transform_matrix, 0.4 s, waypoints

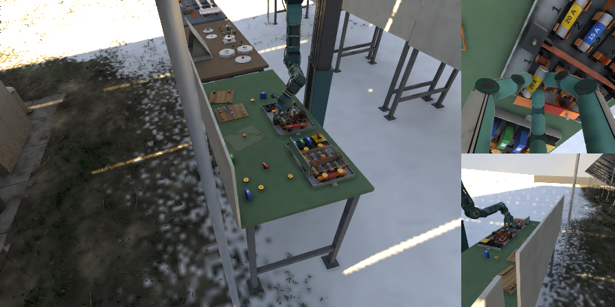R 171 401 920, 0 0 -100, -97 -25 0, 19, tips 0 -19 153, 15 9 152, -15 8 152. Base. Camera 408 1679 1890, 6 -72 -69, -100 1 -9
matrix: 0.249 -0.968 0.002 0.171 -0.968 -0.249 0.005 0.401 -0.004 -0.003 -1.000 0.920; gripper: 0.019; thumb: 0.000 -0.019 0.153; index: 0.015 0.009 0.152; middle: -0.015 0.008 0.152
base: 0.000 0.000 0.000

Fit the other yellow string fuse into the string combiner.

matrix: 0.246 -0.969 -0.001 0.171 -0.969 -0.246 0.003 0.399 -0.003 0.000 -1.000 0.917; gripper: 0.015; thumb: 0.000 -0.016 0.152; index: 0.014 0.008 0.152; middle: -0.014 0.008 0.152
